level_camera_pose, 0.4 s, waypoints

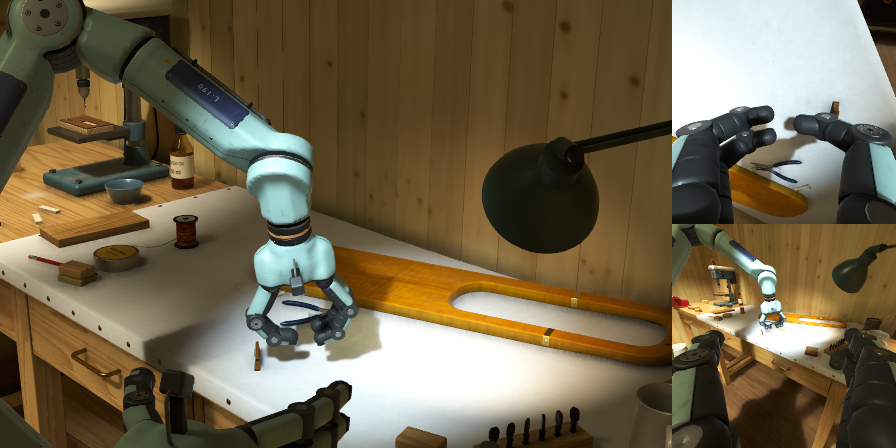R -85 426 776, 20 8 98, 98 4 -20, 152, tips 0 -92 177, 15 90 178, -15 90 178. L -39 619 1307, 11 97 19, -98 14 -13, 21, tips 0 23 159, 15 -20 160, -15 -20 160. Camera 664, 0 32 95, 100 -1 0
R479607444520508598598504480152t500500500i500500500m500500500 L490655577511597519402514487021t500500500i500500500m500500500

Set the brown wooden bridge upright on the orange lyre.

R478606444520508598598504480152 L473655580510598519401513489021t500499499
